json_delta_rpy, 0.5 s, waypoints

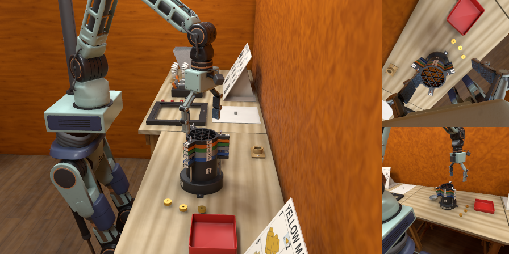R 455 -235 265, 0 -1 -100, -59 -81 1, 138. Base. Camera 505 -1315 718, -7 92 -39, 100 7 -1

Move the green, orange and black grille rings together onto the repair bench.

{"arm": {"position": {"x": -2.6, "y": 48.2, "z": -9.5}, "rotation": {"roll": -0.1, "pitch": -0.1, "yaw": -50.1}}, "base": {"forward": -0.1, "left": 0.0, "turn_left": 0.0}}
